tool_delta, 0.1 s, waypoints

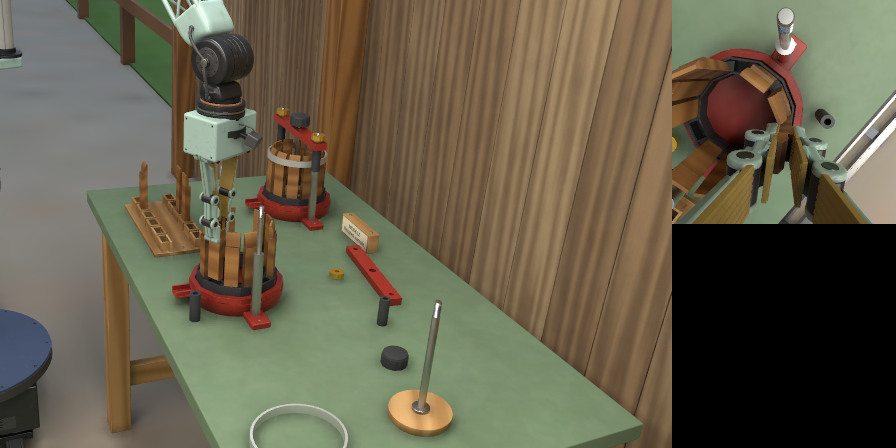R -175 656 1412, 0 100 0, -55 0 -84, 13. Base. Camera 832, 4 40 91, 100 -9 0

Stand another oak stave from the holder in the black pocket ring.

R501499500500500500487 B500500500
